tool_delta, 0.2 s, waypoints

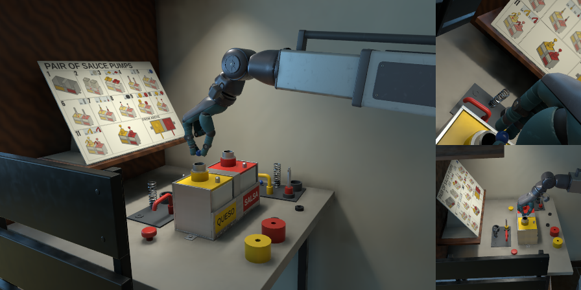R -52 189 799, 0 100 1, -85 -1 52, 9, tips 15 34 122, 23 58 122, 7 58 123, -8 29 70, -17 31 62. Base. Camera 388, -1 22 98, 100 3 0

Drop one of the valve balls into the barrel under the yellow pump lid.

R500500502500500500491t501506499i500498500m500496498r500500498l501500501 B500500500
